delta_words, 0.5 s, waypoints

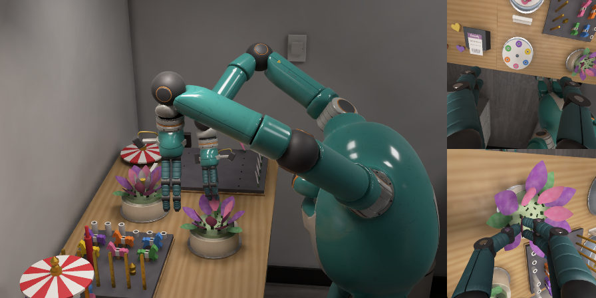R -47 1005 1693, 9 93 -36, -18 -34 -92, 0, tips 0 -9 145, 12 9 147, -12 8 147. L -121 708 1228, 0 100 -1, 2 1 100, 126, tips 0 75 145, 12 -74 147, -12 -74 147. Base. Camera 1148, -1 45 89, 100 2 0

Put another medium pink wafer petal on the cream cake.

R left 4 down 7 tipleft 1 open 1t500504499i500497498m500497498 L right 0 B500500500
